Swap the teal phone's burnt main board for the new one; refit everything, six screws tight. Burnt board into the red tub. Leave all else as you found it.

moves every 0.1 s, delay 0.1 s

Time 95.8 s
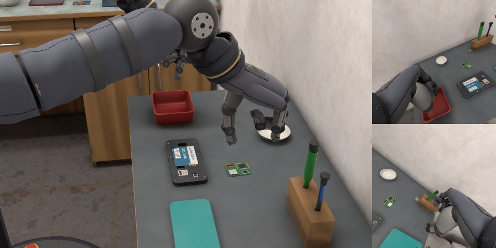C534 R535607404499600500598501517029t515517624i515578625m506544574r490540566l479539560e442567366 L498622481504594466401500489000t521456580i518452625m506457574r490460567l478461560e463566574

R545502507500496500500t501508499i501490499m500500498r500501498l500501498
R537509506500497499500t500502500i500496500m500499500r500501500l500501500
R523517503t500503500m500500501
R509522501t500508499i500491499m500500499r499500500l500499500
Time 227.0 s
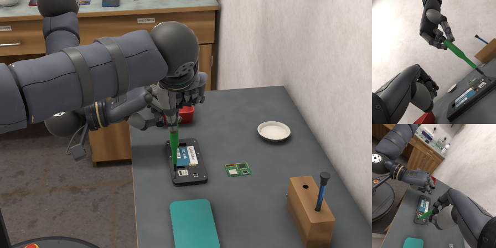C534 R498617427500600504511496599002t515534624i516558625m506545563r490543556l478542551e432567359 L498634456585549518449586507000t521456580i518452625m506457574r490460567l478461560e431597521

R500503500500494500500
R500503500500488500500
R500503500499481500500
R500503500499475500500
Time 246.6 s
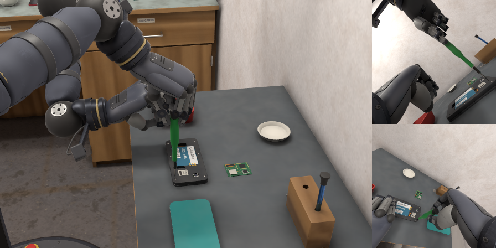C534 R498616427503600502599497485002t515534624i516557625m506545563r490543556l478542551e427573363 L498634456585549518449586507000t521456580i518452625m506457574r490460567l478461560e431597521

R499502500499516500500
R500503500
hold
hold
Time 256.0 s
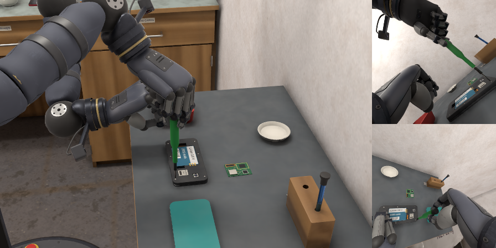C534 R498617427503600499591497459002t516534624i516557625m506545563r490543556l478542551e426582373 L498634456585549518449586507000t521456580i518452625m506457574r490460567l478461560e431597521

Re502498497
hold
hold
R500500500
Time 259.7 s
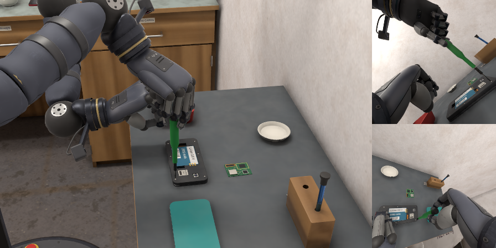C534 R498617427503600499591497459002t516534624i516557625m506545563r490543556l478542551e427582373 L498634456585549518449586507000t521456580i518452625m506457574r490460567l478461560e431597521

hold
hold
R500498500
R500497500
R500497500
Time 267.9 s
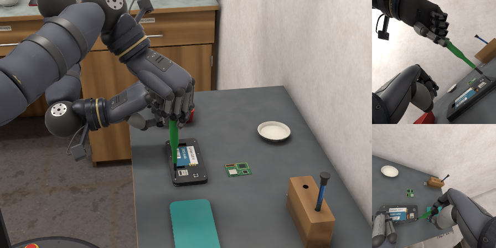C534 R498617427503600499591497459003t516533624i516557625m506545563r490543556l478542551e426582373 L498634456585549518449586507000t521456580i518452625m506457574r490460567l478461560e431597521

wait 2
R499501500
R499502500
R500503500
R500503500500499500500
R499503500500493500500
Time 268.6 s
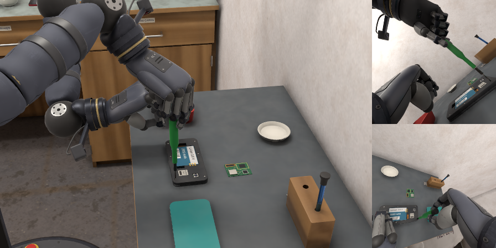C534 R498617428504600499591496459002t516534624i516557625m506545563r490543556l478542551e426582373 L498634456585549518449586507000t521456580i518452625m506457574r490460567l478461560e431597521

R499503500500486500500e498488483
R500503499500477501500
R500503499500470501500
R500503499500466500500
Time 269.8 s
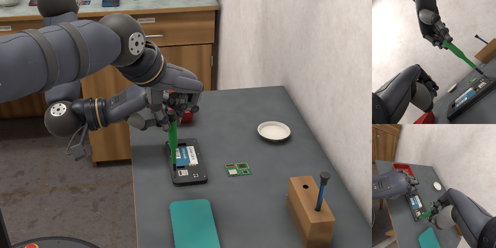C534 R497617428502600502563497578002t516534624i516557625m506545563r490543556l478542551e430553349 L497634456585549518449586507000t521456580i518452625m506457574r490460567l478461560e431597521

R501504498500466500500
R501503499500466501500
R501503500501466501500
R500503500501465500500
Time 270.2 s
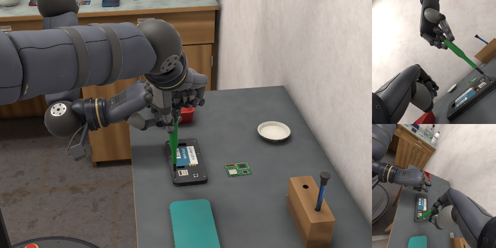C534 R497617427501600503525497597002t516534624i516557625m506545563r490543556l478542551e436550350 L498634456585549518449586507000t521456580i518452625m506457574r490460567l478461560e431597521

R500503500500465500500
R501503500500466500500
R501503500500466501500
R500503500499465501500e527501521
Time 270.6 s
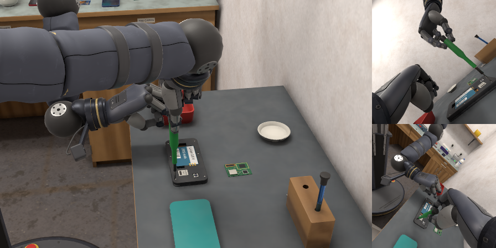C534 R497617427500600504475496597002t516534624i516557625m506545563r490543556l478542551e445553356 L498634456585549518449586507000t521456580i518452625m506457574r490460567l478461560e431597521

R501503500499465500500
R501503499500466500500
R500503500500466501500
R500503500499466500500
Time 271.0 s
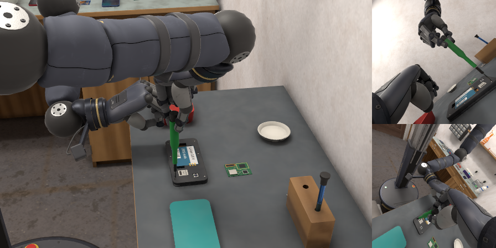C534 R498617427498600503432496573002t516534624i516557625m506545563r490543556l478542551e456553365 L498634456585549518449586507000t521456580i518452625m506457574r490460567l478461560e431597521

R501503500499466500500
R501503500499465500500e521495523
R501503500500466500500
R501503500500473500500
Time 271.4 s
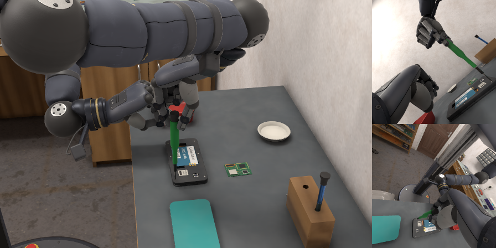C534 R498617427497600501405497531002t516534624i516557625m506545563r490543556l478542551e465552374 L498634456585549518449586507000t521456580i518452625m506457574r490460567l478461560e431597521

R500503500499481501500
R500503499499489501500
hold
hold
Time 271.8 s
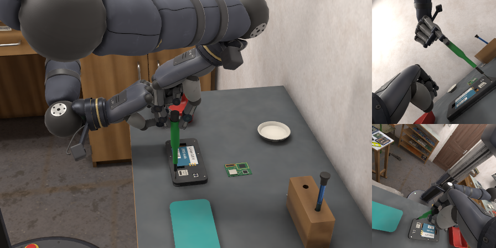C534 R498617427496600500400496508002t516534624i516557625m506545563r490543556l478542551e469551380 L498634456585549518449586507000t521456580i518452625m506457574r490460567l478461560e431597521

R500503500t502528488
hold
R500502500
R500500500
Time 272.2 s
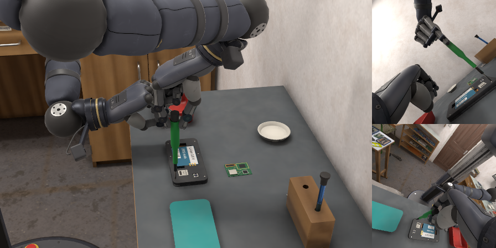C534 R498617427496600500400496508002t515534624i516557625m506545563r490543556l478542551e469551380 L498634456585549518449586507000t521456580i518452625m506457574r490460567l478461560e431597521

R500499500
R500497500500501499500
R500496501500510499500
R500497502499522499500
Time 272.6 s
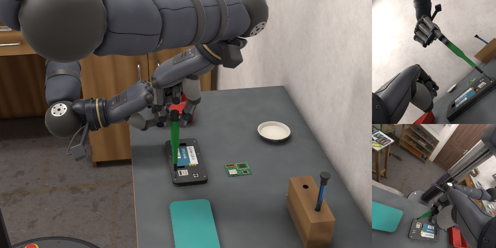C534 R498616427497600500401497514002t515534624i516557625m506545563r490543556l478542551e468551378 L498634456585549518449586507000t521456580i518452625m506457574r490460567l478461560e431597521

R499499501499536500500e484502479
R499500500500547500500
R500500499500552500500
R500500499500552500500e466501465
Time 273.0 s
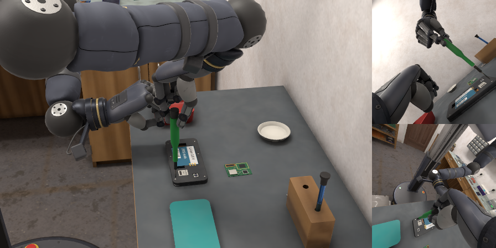C534 R498616428497600500422498562002t515534624i516557625m506545563r490543556l478542551e462552371 L498634456585549518449586507000t521456580i518452625m506457574r490460567l478461560e431597521

R500499500501552499500
R500499501501553499500
R500500500500552500500
R500500500500550500500
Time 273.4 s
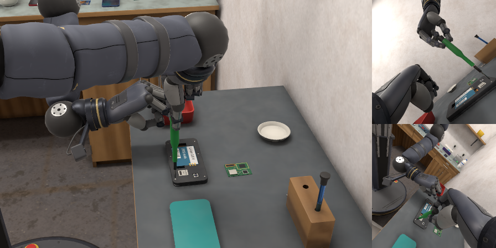C534 R498616428498600501497498600002t515534624i516557625m506545563r490543556l478542551e443552355 L498634456585549518449586507000t521456580i518452625m506457574r490460567l478461560e431597521

R499500501500547499500e467500483
R499500501501545499500e466514492
R500500502501544499500e464529502
R500500501500545500500e464541512
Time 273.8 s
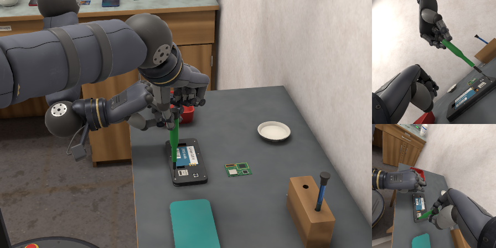C534 R498616428500600503554498584002t515534624i516557625m506545563r490543556l478542551e433553351 L498634456585549518449586507000t521456580i518452625m506457574r490460567l478461560e431597521

R500500500499547500500e469542519
R500500499499550499500
R501499500499552499500
R501500500499553500500
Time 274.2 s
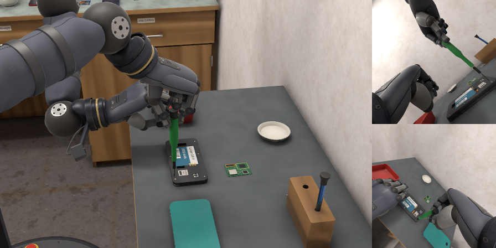C534 R498616428502600502595498530002t515534624i516557625m506545563r490543556l478542551e420570358 L498634456585549518449586507000t521456580i518452625m506457574r490460567l478461560e431597521

R501500500499550500500
R500500501499540500500
R499501501499528500500
R499501500499514501500
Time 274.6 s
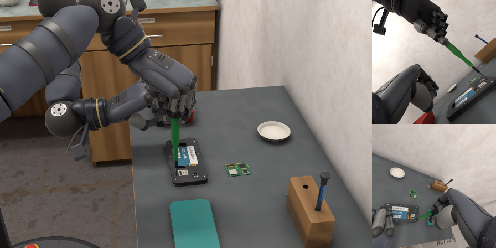C534 R498616428503600501594497466002t515534624i516557625m506545563r490543556l478542551e418586377 L498634456585549518449586507000t521456580i518452625m506457574r490460567l478461560e431597521

R499502500
hold
hold
hold
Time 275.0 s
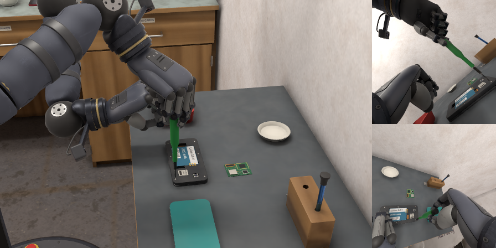C534 R498616427502600500591498459002t515534624i516557625m506545563r490543556l478542551e419589381 L498634456585549518449586507000t521456580i518452625m506457574r490460567l478461560e431597521

R500500501
hold
R500497500500498500500
R501487500500491500500
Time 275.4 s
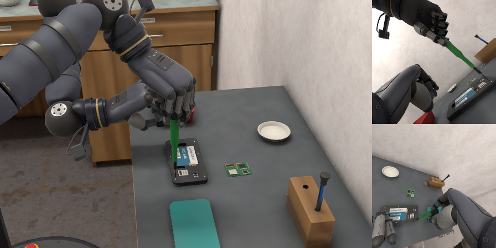C534 R498616428502600500591498459002t515534624i516557625m506545563r490543556l478542551e419589381 L498634456585549518449586507000t521456580i518452625m506457574r490460567l478461560e431597521

R505478498500485500500
R517476494500483500500
R531477489500484500500
R542479485500486500500e529480485
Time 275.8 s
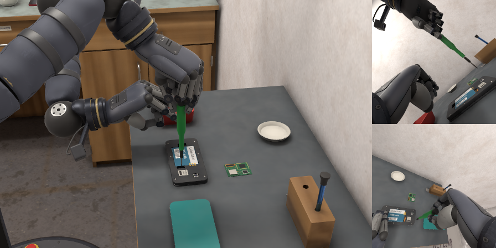C534 R503608426502600500598498479002t515534624i516557625m506545563r490543556l478542551e423585376 L498634456585549518449586507000t521456580i518452625m506457574r490460567l478461560e431597521

R548480483500487500500
R550482482500488500500
R550486482500488499500
R550492481500488499500
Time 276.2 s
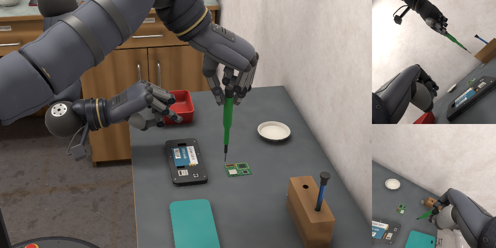C534 R526599417502600500600498501002t515534624i516557625m506545563r490543556l478542551e438575371 L498634456585549518449586507000t521456580i518452625m506457574r490460567l478461560e431597521

R551497481500488500500
R552501481501488500500
R548504483501488499500
R536511487500491499500
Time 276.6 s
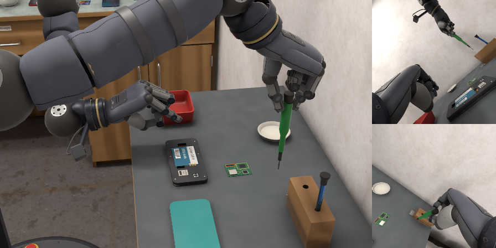C534 R545598410501600501599498517002t515534624i516557625m506545563r490543556l478542551e448569372 L498634456585549518449586507000t521456580i518452625m506457574r490460567l478461560e431597521

R523515492499495499500
R510511497
hold
hold
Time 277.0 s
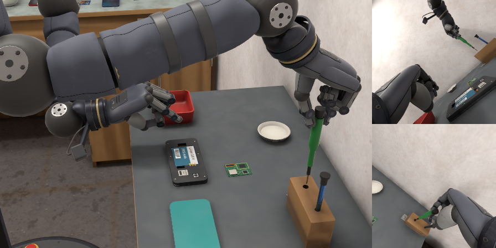C534 R554602406502600501597498523002t515534624i516557625m506545563r490543556l478542551e454566375 L498634456585549518449586507000t521456580i518452625m506457574r490460567l478461560e431597521

Rt504528488
hold
R499500500
hold
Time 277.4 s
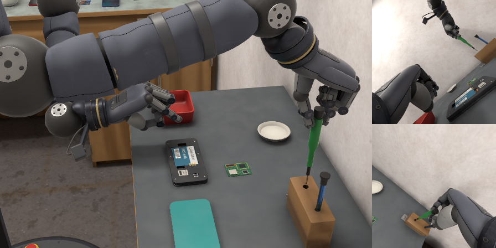C534 R554603406502600501597498523002t515534624i516557625m506545563r490543556l478542551e454567375 L498634456585549518449586507000t521456580i518452625m506457574r490460567l478461560e431597521

hold
hold
hold
R500507500
R500514500500499500500
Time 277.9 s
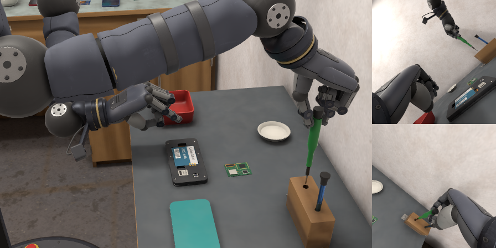C534 R553604406502600501597497523002t515534624i516557625m506545563r490543556l478542551e454567375 L498634456585549518449586507000t521456580i518452625m506457574r490460567l478461560e431597521

R499517501
R500516501
R500516500
R500515500
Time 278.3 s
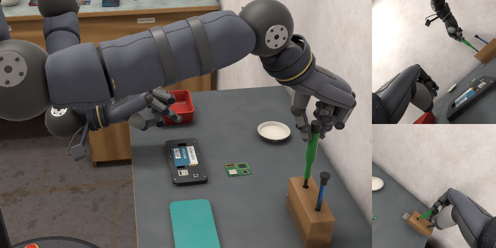C534 R553610406502600501597498524002t515534624i516557625m506545563r490543556l478542551e453568376 L498634456585549518449586507000t521456580i518452625m506457574r490460567l478461560e431597521

R499509500
hold
hold
hold
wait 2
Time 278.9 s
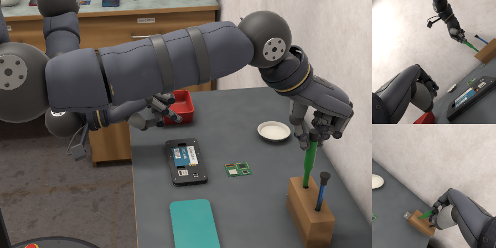C534 R553613406502600501597498524002t515534624i516557625m506545563r490543556l478542551e452570377 L498634456585549518449586507000t521456580i518452625m506457574r490460567l478461560e431597521

R500499500
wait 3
R500502500
R500504500
R500505501
R500505501
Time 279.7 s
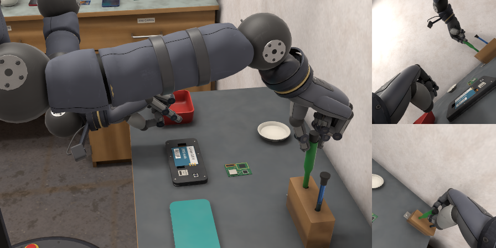C534 R553614406502600501597497524002t515534624i516557625m506545563r490543556l478542551e452570377 L498634456585549518449586507000t521456580i518452625m506457574r490460567l478461560e431597521

hold
hold
R500500500
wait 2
R500503500
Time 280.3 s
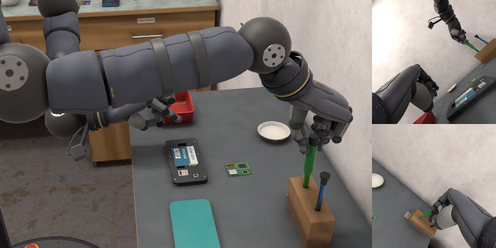C534 R553615406502600501597498524002t515534624i516557625m506545563r490543556l478542551e452570378 L498634456585549518449586507000t521456580i518452625m506457574r490460567l478461560e431597521

R500506500
R499508500
R499507501
R500505500
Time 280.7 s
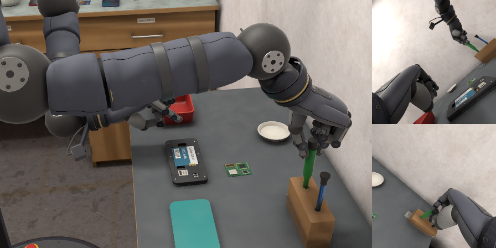C534 R553618406502600501597498524002t515534624i516557625m506545563r490543556l478542551e452571378 L498634456585549518449586507000t521456580i518452625m506457574r490460567l478461560e431597521

hold
R500500500
hold
Rt503522492i504479491
Rt501508498i501493498
Rt500499500i500501500
Rt500498500i500502500
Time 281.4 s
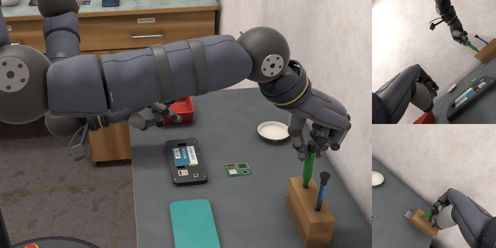C534 R553619406502600501597497524004t515533624i516558626m506545563r490543556l478542551e452571379 L498634456585549518449586507000t521456580i518452625m506457574r490460567l478461560e431597521

R500500500t500497500i500503500
Rt500496500i499503500
Rt500488500i499513500m500498503r500498503l500499504
Rt500491500i499511500m500497505r500499503l500499503
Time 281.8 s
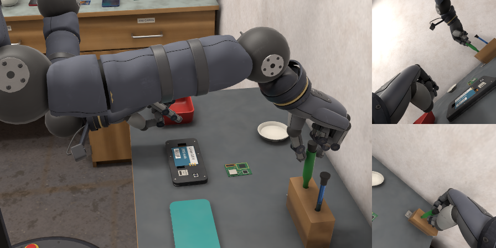C534 R553619406502600501597498524009t515529624i515562626m506545563r490543556l478542551e452571379 L498634456585549518449586507000t521456580i518452625m506457574r490460567l478461560e431597521

Rm500499507r500498506l501498506
Rm500500506r500499503l501499503
Rm500501506r500500502
Rm500501504r500500502l500500502
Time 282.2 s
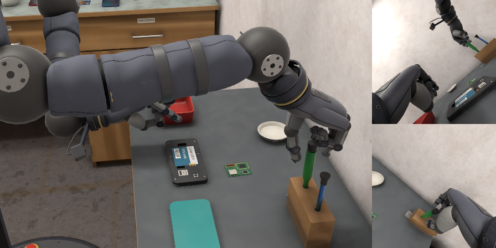C534 R553619406502600501597498524022t515521624i515572626m506543571r490541562l478539556e452571379 L498634456585549518449586507000t521456580i518452625m506457574r490460567l478461560e431597521

Rm500500502
Rm500501501r500500502
Rr500500502l501500502
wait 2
Rr500499501
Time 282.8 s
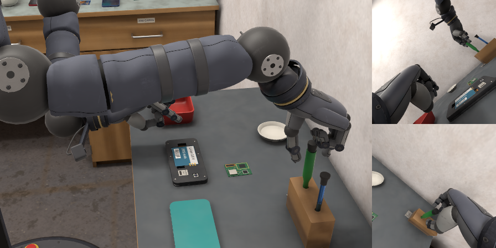C534 R553619406502600501597498524022t515521624i515572626m507544574r490540566l479539559e452571379 L498634456585549518449586507000t521456580i518452625m506457574r490460567l478461560e431597521

hold
Rr500499501
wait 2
R500491500
R500482500
R500477500
R499479501
